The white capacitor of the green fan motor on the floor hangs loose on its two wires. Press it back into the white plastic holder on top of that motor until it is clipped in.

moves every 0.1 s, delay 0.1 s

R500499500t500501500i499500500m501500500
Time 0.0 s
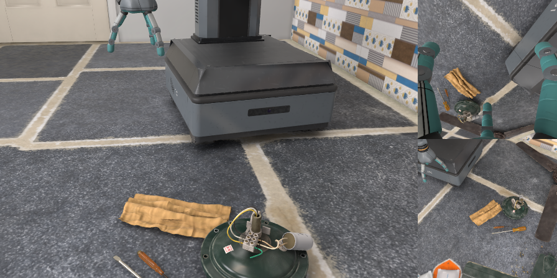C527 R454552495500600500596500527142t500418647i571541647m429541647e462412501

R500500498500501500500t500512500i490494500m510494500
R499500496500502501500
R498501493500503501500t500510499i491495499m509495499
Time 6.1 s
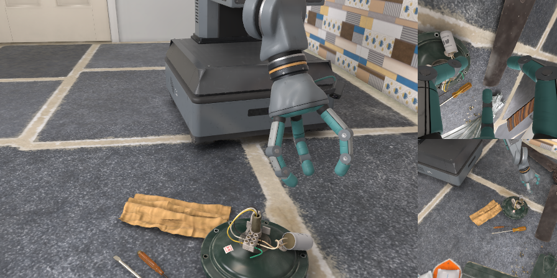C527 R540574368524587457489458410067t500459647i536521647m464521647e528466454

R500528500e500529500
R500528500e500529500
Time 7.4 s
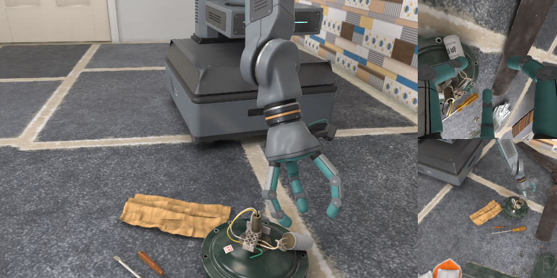C527 R540593368524587457489458410067t500459647i536521647m464521647e528486454

R491521512504503499500
R490529513505503499500
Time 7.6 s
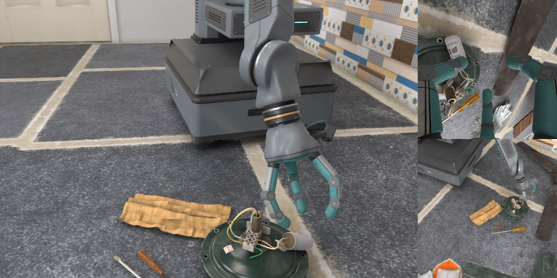C527 R540594369525587457488459410067t500459647i536521647m464521647e527486454

R492535511506503501500
R495536507507502503500
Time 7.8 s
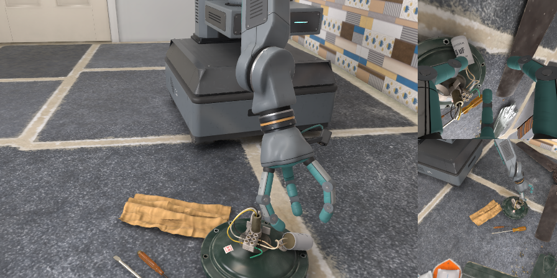C527 R538599372524588459486462409067t500459647i536521647m464521647e526491454

R500532502506501507500
R505526498504500509500
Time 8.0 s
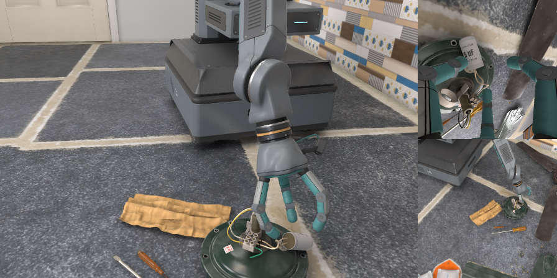C527 R537604373523589462486464408067t500459647i536521647m464521647e526494455

R508515494500500505500
R511507492496500499500
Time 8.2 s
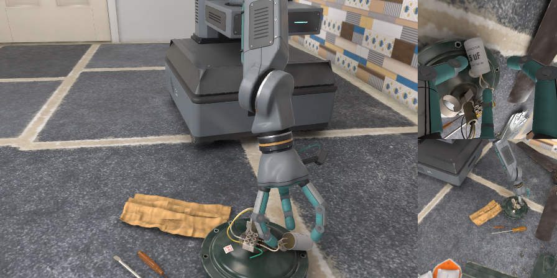C527 R537609373519591464487466407067t500459647i536521647m464521647e528500455

R512501490494500493500
R512499488493500490500
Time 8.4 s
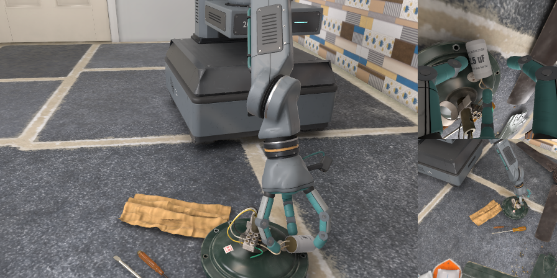C527 R539610372518591464488466407067t500459647i536521647m464521647e530503455

R510497486493500492500
R507497484494500495500
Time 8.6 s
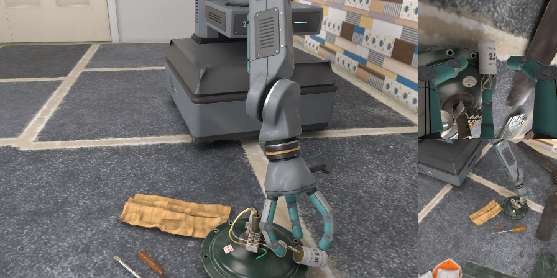C527 R541611370522589461486463408067t500459647i536521647m464521647e529505456

R505497483495500498500
R504497482495500500500m502501500
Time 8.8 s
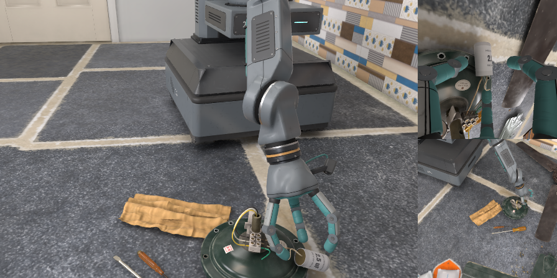C527 R542610367525587457484460410067t500459647i536521647m463519647e529508456

R503497482494500501500
R501497482492500501500m504504500
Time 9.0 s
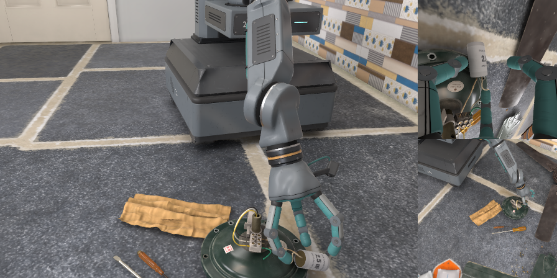C527 R543610365525586456484459410067t500459647i536521647m462518647e529510457

R499496481490499502500m505505500
R496495482489499502500m506507500
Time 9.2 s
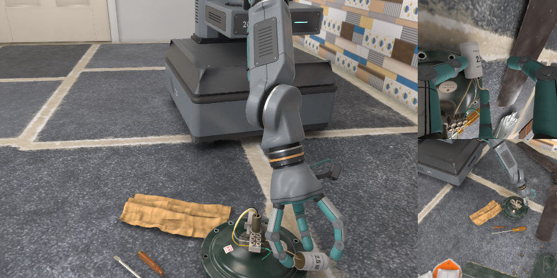C527 R543610362524585453484456412067t500459647i536521647m461516646e530512457

R493491488m506508500
R491487497497499501500m507509501
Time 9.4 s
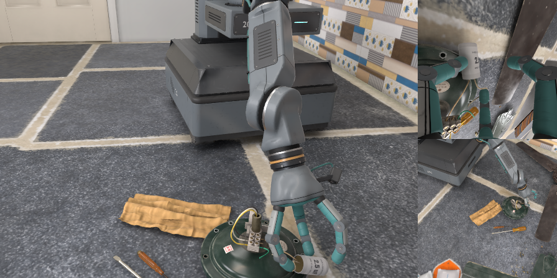C527 R542609360523582448484451414067t500459647i536521647m461516646e530514458

R490484507504499499500m507511501
R490483514509499498500m506512501
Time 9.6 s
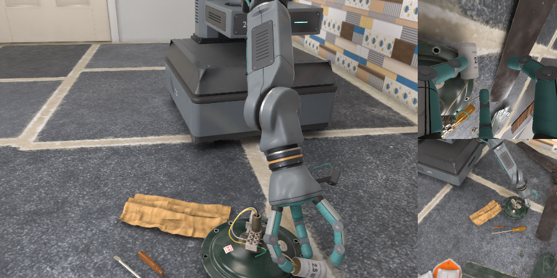C527 R541608359523581446485448416066t500459647i536521647m463515646e529512457

R491486518511499497500m502506500
R493489517511499497500m497497500
